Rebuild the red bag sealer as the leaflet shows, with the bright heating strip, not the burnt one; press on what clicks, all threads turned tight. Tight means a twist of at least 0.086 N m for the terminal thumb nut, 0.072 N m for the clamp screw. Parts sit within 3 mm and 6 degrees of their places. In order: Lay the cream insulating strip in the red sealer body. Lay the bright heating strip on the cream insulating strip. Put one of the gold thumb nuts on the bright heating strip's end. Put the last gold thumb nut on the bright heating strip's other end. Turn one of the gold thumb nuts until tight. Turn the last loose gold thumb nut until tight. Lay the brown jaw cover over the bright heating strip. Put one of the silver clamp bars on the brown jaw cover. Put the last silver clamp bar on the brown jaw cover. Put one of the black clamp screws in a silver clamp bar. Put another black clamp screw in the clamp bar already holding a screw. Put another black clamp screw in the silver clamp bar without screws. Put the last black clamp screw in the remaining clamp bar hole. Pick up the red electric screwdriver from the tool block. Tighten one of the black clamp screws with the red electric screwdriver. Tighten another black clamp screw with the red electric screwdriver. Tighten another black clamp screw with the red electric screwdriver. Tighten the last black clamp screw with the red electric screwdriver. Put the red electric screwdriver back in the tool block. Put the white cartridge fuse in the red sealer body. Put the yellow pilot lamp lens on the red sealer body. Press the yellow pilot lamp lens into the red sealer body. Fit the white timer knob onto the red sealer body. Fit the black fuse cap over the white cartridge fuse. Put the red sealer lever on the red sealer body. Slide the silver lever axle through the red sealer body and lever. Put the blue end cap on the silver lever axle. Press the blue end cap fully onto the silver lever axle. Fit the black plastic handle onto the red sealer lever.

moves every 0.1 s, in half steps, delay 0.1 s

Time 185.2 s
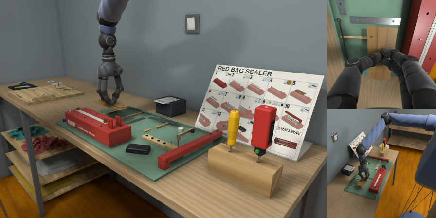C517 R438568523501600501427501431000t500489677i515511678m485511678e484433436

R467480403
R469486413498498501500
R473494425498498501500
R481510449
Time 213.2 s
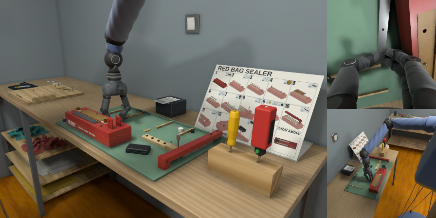C517 R446588512500600493410497456011t500482676i515516678m485517678e483449432

Rt500505500i500494500
Rt500505500i500494500m500495500
Rt500505500i500494499m500495500
Rt500505500i500494499m500495500
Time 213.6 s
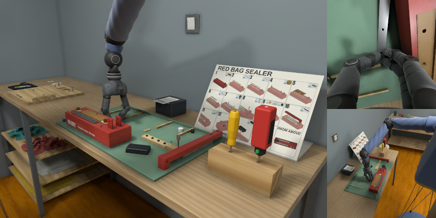C517 R446587512500600493410497456002t500487677i515512679m485512678e483449432

Rt500501499i500497498m500499499
Rt500503498i500495498m500497498
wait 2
R498498501i500495498
R500496500500502500500
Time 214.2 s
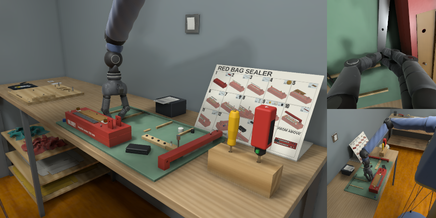C517 R446587512500600492410497456000t500489676i515511679m485511678e483449432

R506496504500506500500
R512496508500512500500
R518496510500518500500
R523496512500520500500
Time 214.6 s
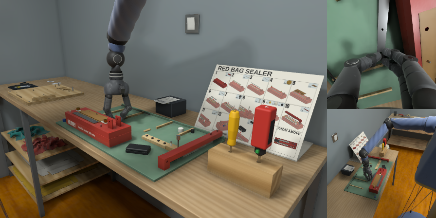C517 R449587513499600493407497464000t500488676i515511679m485511678e484450431

R525496513500522500500
R526498510500524500500
R526498508499520498500
R521496508499518498500
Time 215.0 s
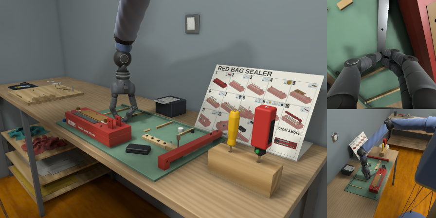C517 R456587515498600492402496480000t500488676i515511678m485511678e484451430

R510498507
hold
R497498499502500499500
hold
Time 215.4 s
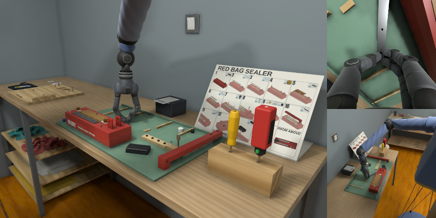C517 R457587516498600493401497484000t500488676i515511678m485511678e484452430

hold
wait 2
Rt500502499i500498499m500499499
Rt500497500i500502500m500503500
Rt500494500i500505500m500505500
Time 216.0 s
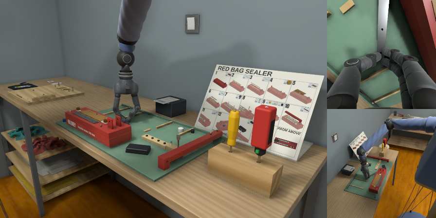C517 R457587516498600493401497484001t500488676i515511678m485511678e484452429

Ri500506500
Rm500504500
Rm500502500
hold
R498496501
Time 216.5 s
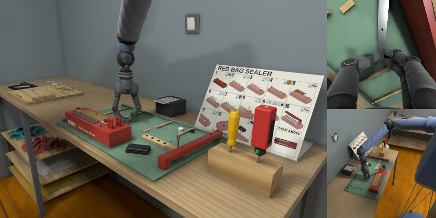C517 R457587516498600493401497484012t500482676i515517678m485516678e484452429

R498486501
R498476496e503482503
R501478473499500498500e511484482
R503486448500500496500e520490458
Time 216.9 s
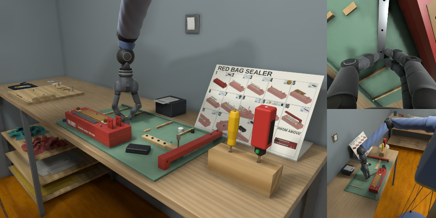C517 R458584514499600493401497484012t500482676i515517678m485516678e486449427

R505490434e525492445
R504490437501500497500
R503492463
R500496489
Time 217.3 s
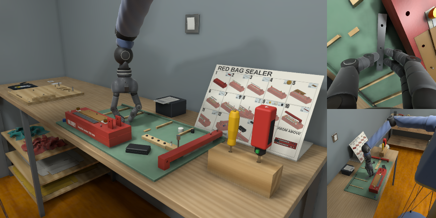C517 R459582502501600494401500484012t500482676i515517678m485516678e490447417

R496498502497500499500
hold
hold
hold
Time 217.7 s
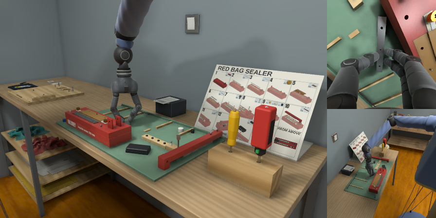C517 R459583502501600493401500484012t500482676i515517678m485516678e490447418

hold
hold
hold
hold
R502512499
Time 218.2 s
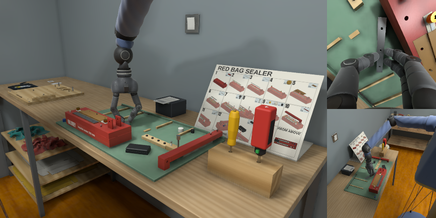C517 R459582502501600493401500484012t500482676i515517678m485516678e490447418

R503524497503500501500
R500522496
R498512496
R497504499
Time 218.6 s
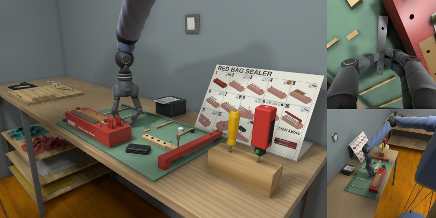C517 R460587501500600494401500484012t500482676i515517678m485516678e490450416

hold
hold
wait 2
Rt500499500i500494500m500495500
hold
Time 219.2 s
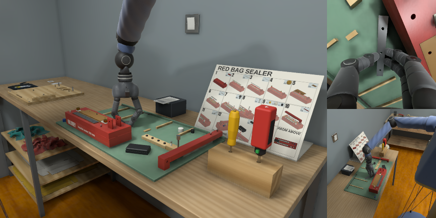C517 R460587501501600494401500484011t500482676i515516678m485516678e490450416

Ri500499499m500499500
Rt500503499i500498498m500499499
Rt500506498i500497498m500498498
Ri500497499
Rt500504499
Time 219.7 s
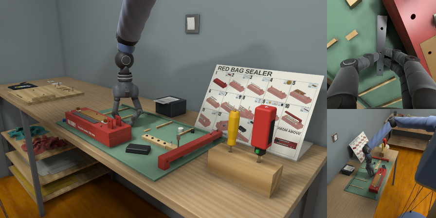C517 R460587501501600494401500484008t500483676i515514677m485514677e490450416

hold
Rt500502500i500498499
Rt500503499i500497499m500498500
Rt500503499i500496499m500497500
Rt500503499m500497499
R498496501
